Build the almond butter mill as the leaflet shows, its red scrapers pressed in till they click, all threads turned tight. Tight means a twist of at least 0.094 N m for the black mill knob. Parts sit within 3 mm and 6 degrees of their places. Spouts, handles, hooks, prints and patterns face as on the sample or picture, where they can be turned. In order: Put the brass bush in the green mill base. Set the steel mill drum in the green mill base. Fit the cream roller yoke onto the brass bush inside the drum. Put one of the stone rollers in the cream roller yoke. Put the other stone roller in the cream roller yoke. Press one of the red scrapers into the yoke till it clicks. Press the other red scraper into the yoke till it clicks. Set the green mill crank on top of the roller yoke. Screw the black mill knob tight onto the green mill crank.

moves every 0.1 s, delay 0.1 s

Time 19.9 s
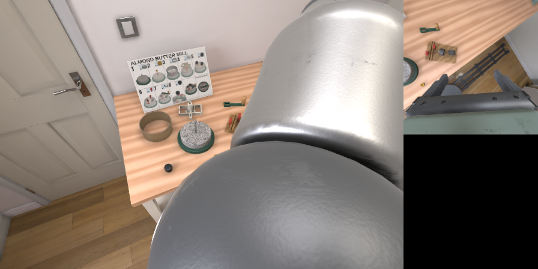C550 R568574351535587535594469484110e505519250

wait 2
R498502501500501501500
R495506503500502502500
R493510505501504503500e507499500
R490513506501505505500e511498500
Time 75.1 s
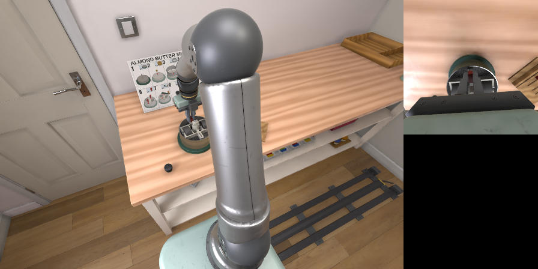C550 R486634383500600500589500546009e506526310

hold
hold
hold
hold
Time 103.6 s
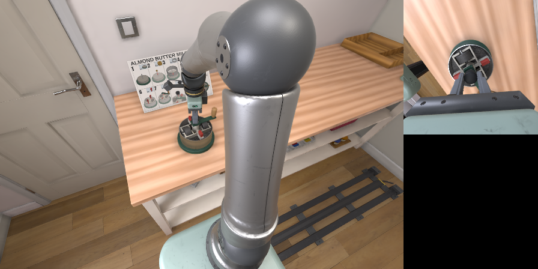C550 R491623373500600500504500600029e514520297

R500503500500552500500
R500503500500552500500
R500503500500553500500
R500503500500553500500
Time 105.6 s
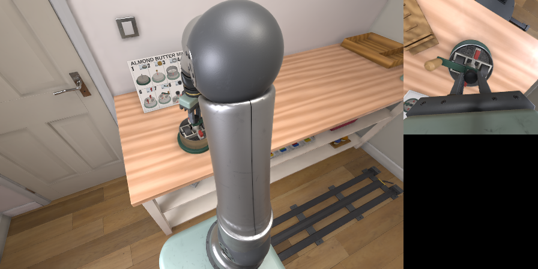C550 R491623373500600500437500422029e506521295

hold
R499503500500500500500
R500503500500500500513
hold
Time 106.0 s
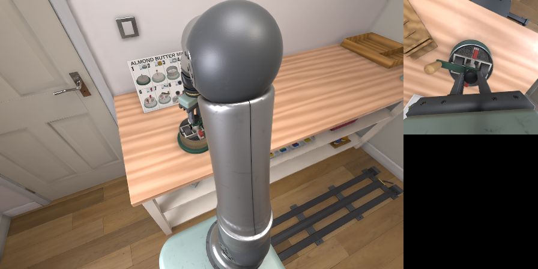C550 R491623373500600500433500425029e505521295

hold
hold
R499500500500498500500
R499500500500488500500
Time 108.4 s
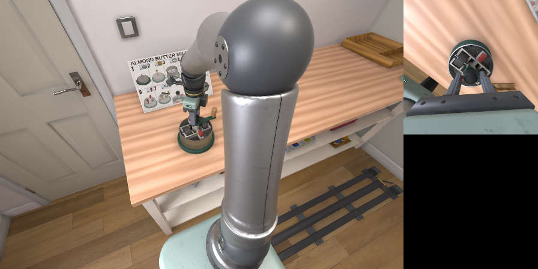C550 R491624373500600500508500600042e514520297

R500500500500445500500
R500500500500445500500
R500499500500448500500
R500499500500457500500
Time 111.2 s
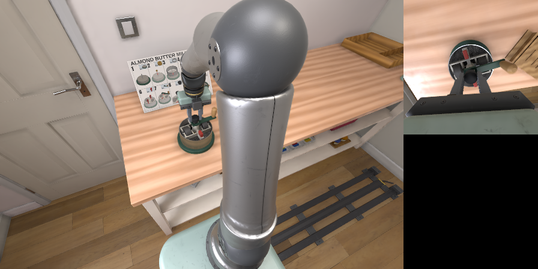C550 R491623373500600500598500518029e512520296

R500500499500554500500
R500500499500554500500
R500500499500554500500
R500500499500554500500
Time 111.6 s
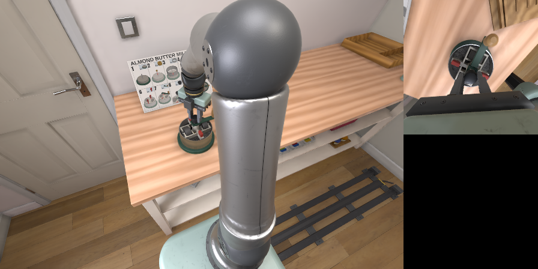C550 R491624373500600500579500439029e510520296

R499500499500555500500
R499500499500555500500
R499500500500554500500
R499500500500554500500
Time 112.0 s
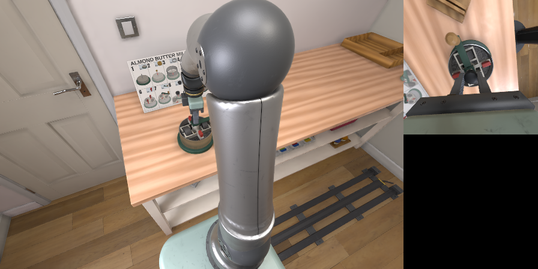C550 R491624373500600500508500400029e508520296

R499500500500552500500
R499500500500543500500
R499500500500532500500
R499500500500518500500
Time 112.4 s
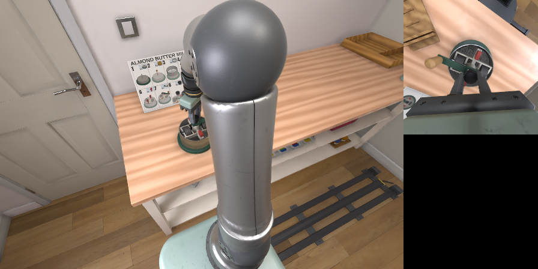C550 R491624373500600500437500422029e506521295

hold
hold
R499500500500499500514
hold
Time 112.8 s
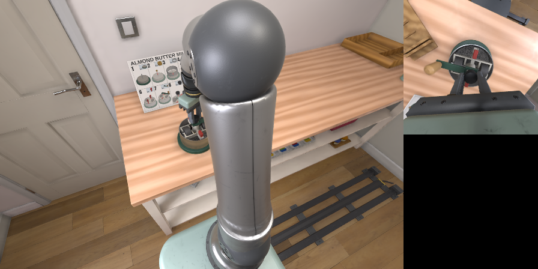C550 R491624373500600500433500426029e506521295

hold
hold
R501500500500498500500
R501500500500488500500
R500500500500475500500
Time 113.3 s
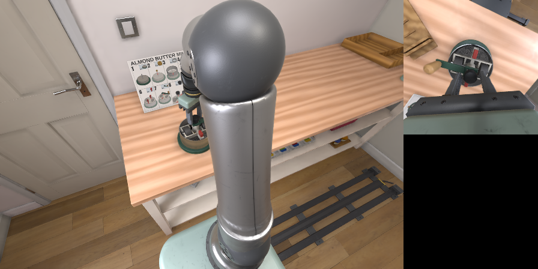C550 R491624373500600500434500425043e506521295

R500500500500461500500
R500500500500451500500
R500500500500447500500
R500500500500446500500
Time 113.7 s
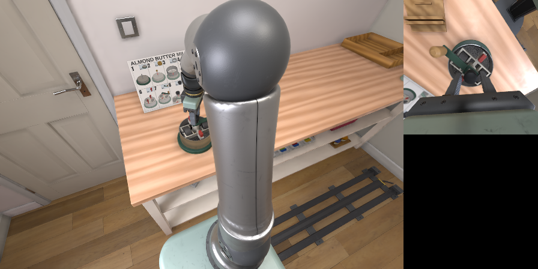C550 R491624373500600500484500401043e508521295

R500500500500445500500
R500500500499445500500
R500500500499446500500
R500500500500446500500
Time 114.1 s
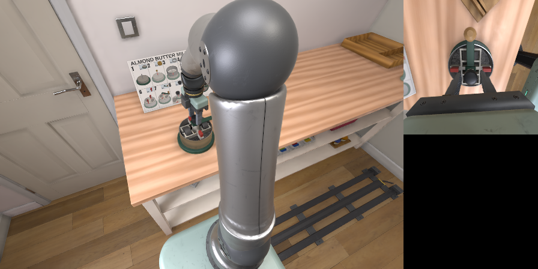C550 R491624373500600500562500422043e509520296

R500500500500445500500
R500500500500445500500
R500501500500446500500
R500500500500446500500
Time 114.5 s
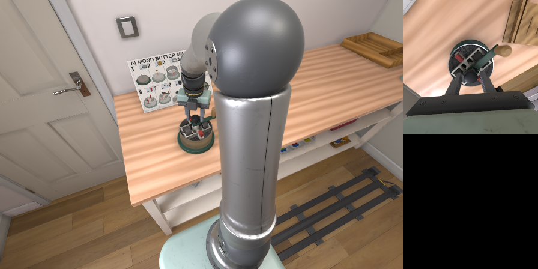C550 R491624373500600500600500494043e511520296

R500500500500446500500
R500500500500446500500
R500500500500445500500
R500500500500445500500
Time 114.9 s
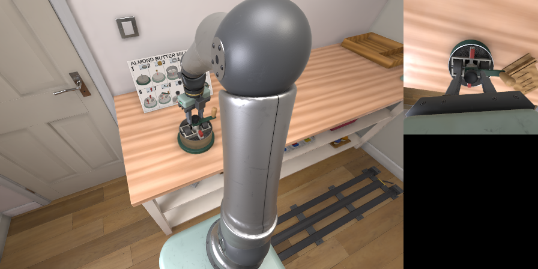C550 R491624373500600500572500569043e513520297

R500500500500446500500
R500500500500446500500
R500500500500446499500
R500500500500445499500
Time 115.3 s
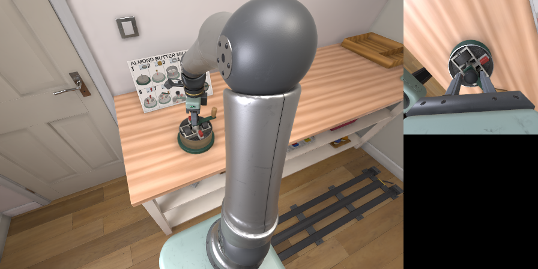C550 R491624373500600500487500599043e515520297

R500500500500445500500
R500500500500448500500
R500500500500457500500
R500500500500468500500
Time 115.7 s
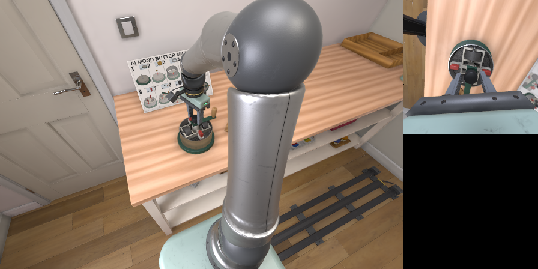C550 R491624373500600500425500566043e516520298

R500500500500483500500
hold
hold
R500500500500500500460
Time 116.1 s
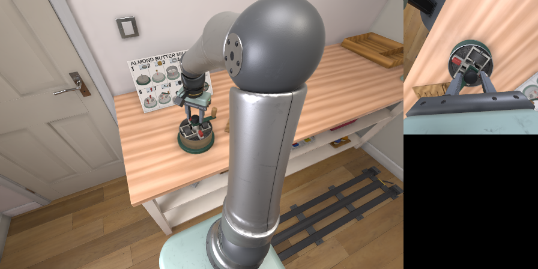C550 R491624373500600500408500540043e517520298

R500500500500500500460
R500500500500500500490
R500500500500500500490
R500500500500502500490
R500500500500512500500
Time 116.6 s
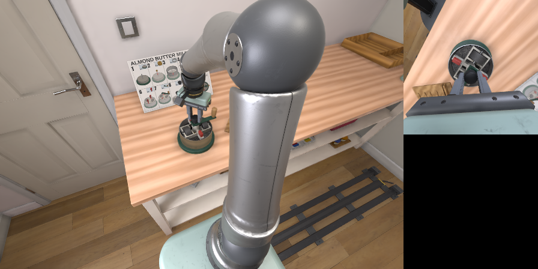C550 R491624373500600500408500540029e517520298

R500500500500525500500
R500500500500539500500
R500500500500549500500
R500500500500553500500
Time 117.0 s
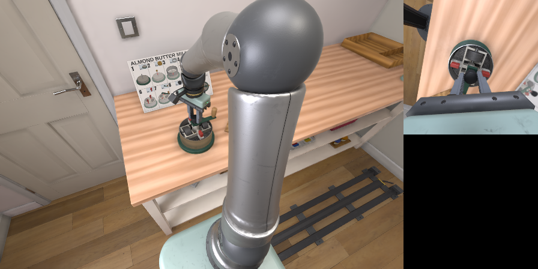C550 R491624373500600500436500577029e515520298

R500500500500554500500
R500500500500555500500
R500500500500555500500
R500500500500554500500
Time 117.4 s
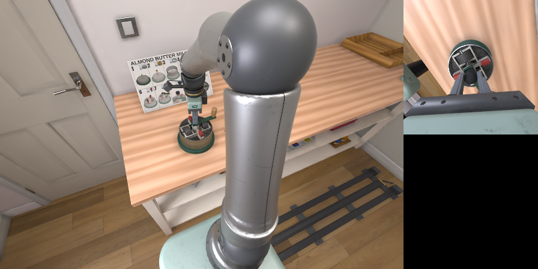C550 R491624373500600500514500599029e514520297

R500500500500554500500
R500500500500554500500
R500500499500555500500
R500500499500555500500
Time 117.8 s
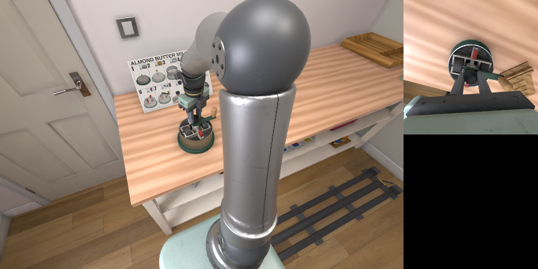C550 R491624373500600500576500565029e513520297

R500500499500554500500
R500500499500554500500
R500500499500554500500
R500500499500554500500
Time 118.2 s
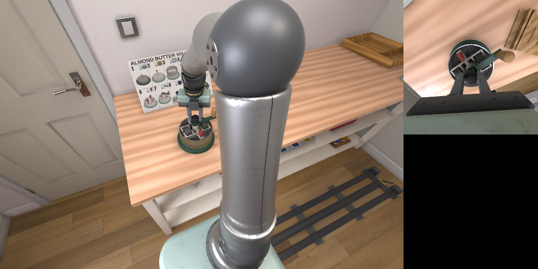C550 R491624373500600500599500487029e511520297

R500500499500555500500
R499500499500555500500
R499500499500554500500
R499500499500554500500
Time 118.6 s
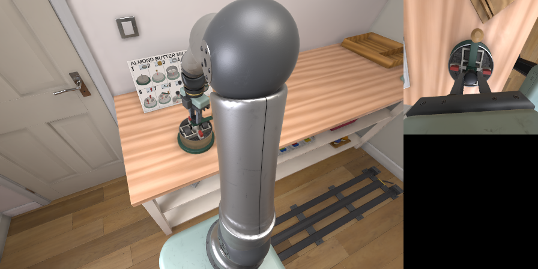C550 R491624373500600500548500412029e509520296

R499500500500554500500
R499500500500554500500
R499500500500553500500e492501498
R499500500500544500500
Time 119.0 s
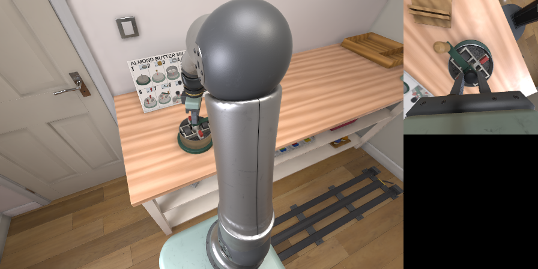C550 R491624373500600500468500405029e506521295

R499500500500531500500
R499500500500517500500
hold
hold
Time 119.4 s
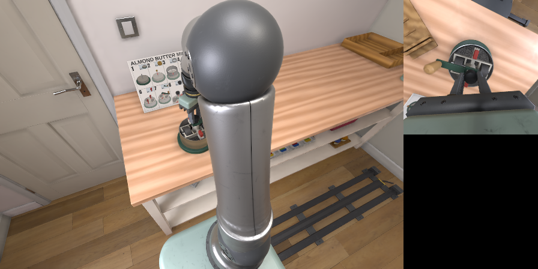C550 R491624373500600500433500426029e505521295

R499500500500500500513
hold
R500500500
hold
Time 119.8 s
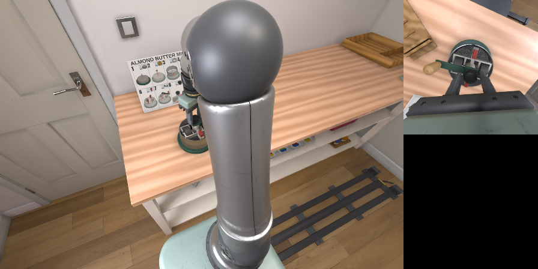C550 R491624373500600500433500426042e505521295

R501500500500497500500
R500500500500487500500
R500500500500475500500
R500500500500461500500
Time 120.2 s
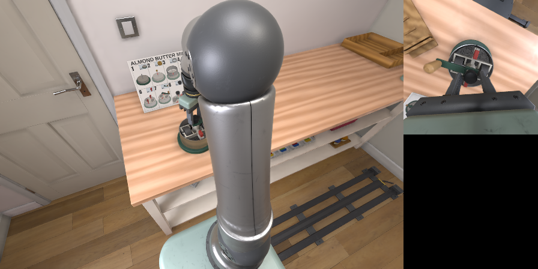C550 R491624373500600500444500417042e506521295

R500500500500451500500
R500500500500447500500
R500500500500446500500
R500500500499446500500
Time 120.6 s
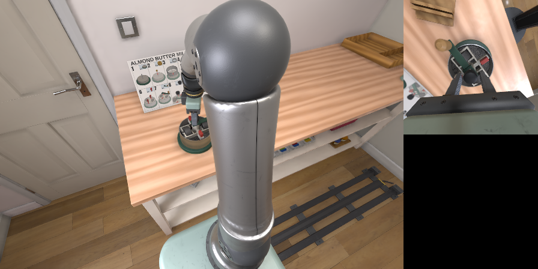C550 R491624373500600500504500400042e508520295

R500500500499445500500
R500500500500445500500
R500500500500446500500
R500500500500446500500
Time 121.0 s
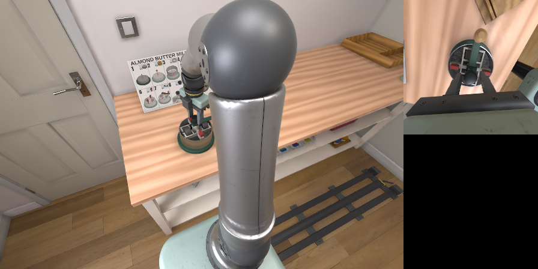C550 R491624373500600500583500444042e510520296

R500500500500445500500
R500500500500446500500
R500500500500446500500
R500500500500445500500
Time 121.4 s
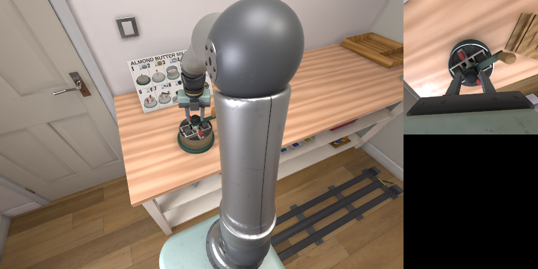C550 R491624373500600500599500514042e511520297

R500500500500445500500
R500500500500446500500
R500500500500446500500
R500500500500446500500
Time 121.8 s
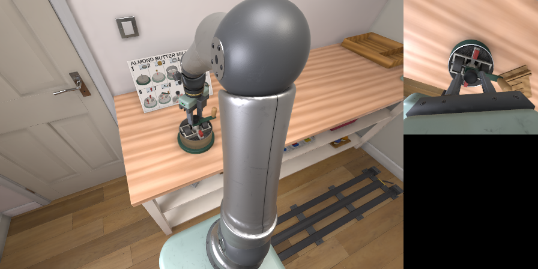C550 R491624373500600500556500583042e513520297

R500500500500446500500
R500500500500445500500
R500500500500445500500
R500500500500446500500
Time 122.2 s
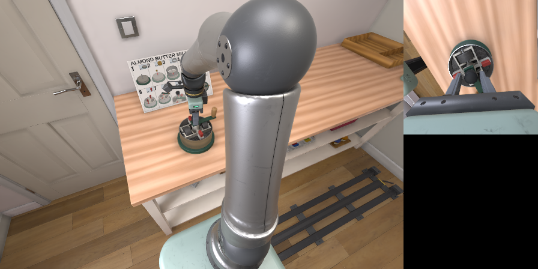C550 R491624373500600500466500594042e515520298

R500500500500448500500
R500500500500457500500
R500500500500468500500
R500500500500482500500
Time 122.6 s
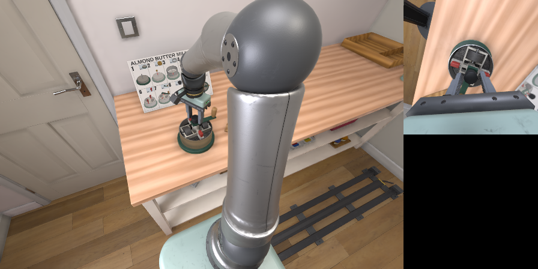C550 R491624373500600500416500554042e516520298

hold
hold
R500500500500501500460
R500500500500500500460
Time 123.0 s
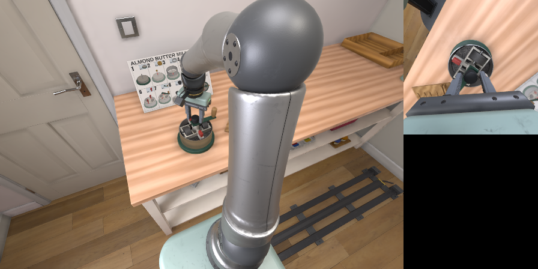C550 R491624373500600500408500540042e516520298

R500500500500500500467
hold
R500500500500502500500
R500500500500512500500
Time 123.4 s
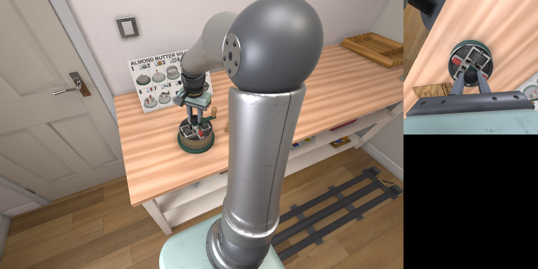C550 R491624373500600500408500540029e516520298

R500500500500525500500
R500500500500539500500
R500500500500549500500
R500500500500553500500
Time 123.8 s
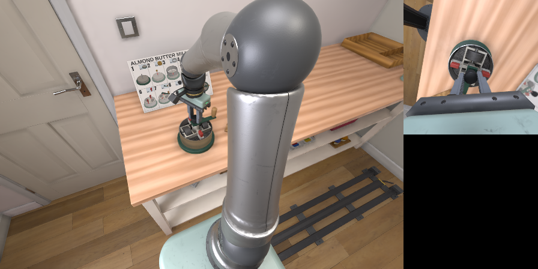C550 R491624373500600500436500577029e515520298

R500500500500554500500
R500500500500555500500
R501500500500555500500
R501500500500554500500
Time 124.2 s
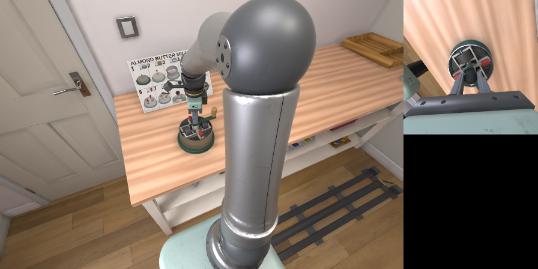C550 R491624373500600500504500600029e514520297

R501500499500554500500
R500500499500554500500
R500500499500555500500
R500500499500555500500
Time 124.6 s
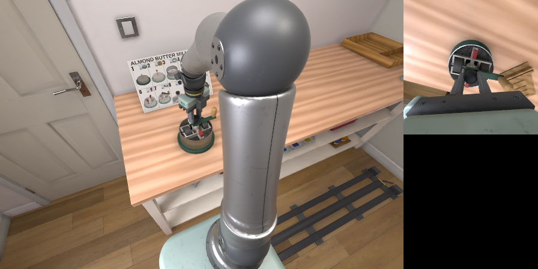C550 R491624373500600500576500565029e512520297

R500500499500554500500
R500500499500554500500
R500500499500554500500
R500500499500554500500
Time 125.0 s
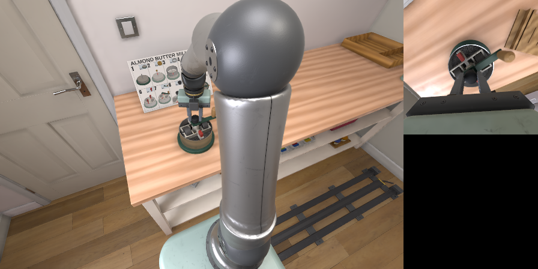C550 R491624373500600500599500487029e511520296

R500500499500555500500
R500500499500555500500
R500500499500554500500
R500500499499554500500
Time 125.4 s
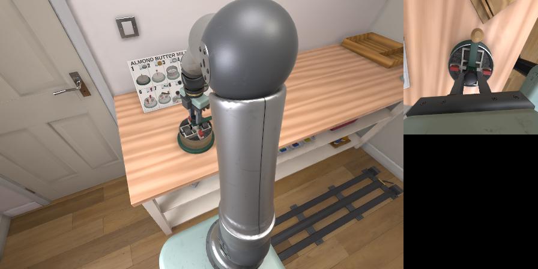C550 R491624373500600500548500412029e509520296

R500500499500555500500
R500500499500555500500
R500500500499552500500
R500500500500543500500
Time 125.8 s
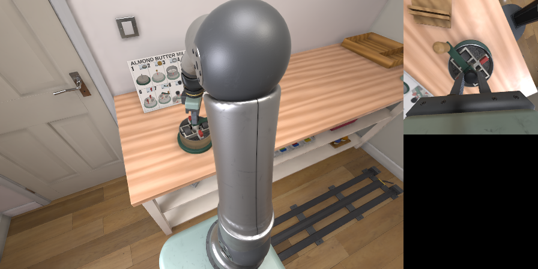C550 R491624373500600500467500405029e507521295

R500500500500532500500
R500500500500518500500
hold
hold
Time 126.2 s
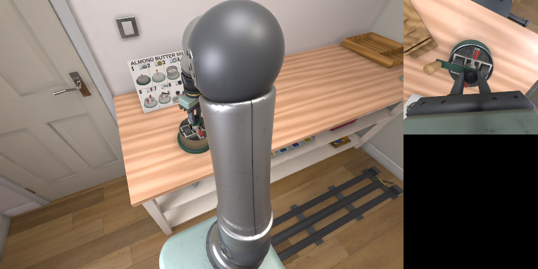C550 R491624373500600500434500425029e506521295

R500500500500500500514
hold
hold
hold
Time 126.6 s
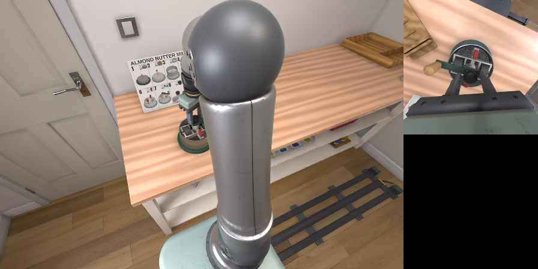C550 R491624373500600500433500426043e506521295

R500500500500498500500
R500500500500487500500
R500500500500475500500
R500500500500461500500
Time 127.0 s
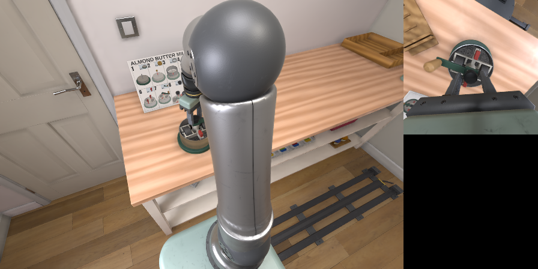C550 R491624373500600500444500417043e506521295

R500500500500451500500
R500500500500447500500
R500500500500446500500
R500500500500445500500
